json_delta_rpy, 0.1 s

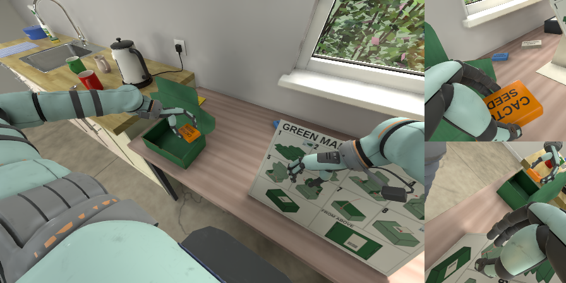R 377 -39 1013, -11 -2 -99, -13 99 -1, 28, tips 12 19 104, 18 60 105, 3 60 105. L 367 350 1006, -7 -56 -83, -95 28 -10, 48, tips 14 -9 104, 18 -69 105, 3 -70 105. Base. Head 34 46. Camera 102 46 1408, 51 38 -77, 55 -83 -5

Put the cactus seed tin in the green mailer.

{"right": {"grip": 0.36}, "left": {"position": {"x": 1.5, "y": 18.2, "z": -13.3}, "rotation": {"roll": 1.6, "pitch": 0.8, "yaw": 3.1}, "grip": 0.41}}
